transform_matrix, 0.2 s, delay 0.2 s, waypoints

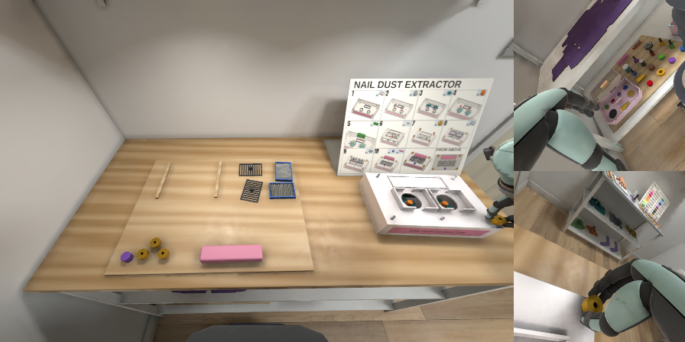R 395 -591 880, 1 0 -100, -46 -89 0, 17, tips 13 24 104, 20 53 105, 5 54 105. L 70 331 470, 0 0 -100, -100 0 0, 81, tips 13 10 103, 18 -89 104, 3 -89 105. Base. Head 0 38. Camera 174 -2 1310, 66 0 -75, 0 -100 0
right matrix: 0.885 -0.465 0.006 0.395 -0.465 -0.885 0.002 -0.591 0.004 -0.005 -1.000 0.880; gripper: 0.017; thumb: 0.013 0.024 0.104; index: 0.020 0.053 0.105; middle: 0.005 0.054 0.105
left matrix: 0.000 -1.000 -0.003 0.070 -1.000 0.000 0.003 0.331 -0.003 0.003 -1.000 0.470; gripper: 0.081; thumb: 0.013 0.010 0.103; index: 0.018 -0.089 0.104; middle: 0.003 -0.089 0.105
base: 0.000 0.000 0.000
head: 0.000 0.662

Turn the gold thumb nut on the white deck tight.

right matrix: 0.970 -0.243 0.003 0.395 -0.243 -0.970 0.005 -0.591 0.002 -0.005 -1.000 0.880; gripper: 0.021; thumb: 0.013 0.021 0.104; index: 0.020 0.055 0.105; middle: 0.005 0.057 0.105
left matrix: -0.001 -1.000 -0.001 0.070 -1.000 0.001 -0.001 0.332 0.001 0.001 -1.000 0.469
base: 0.000 0.000 -0.001
head: -0.012 0.660
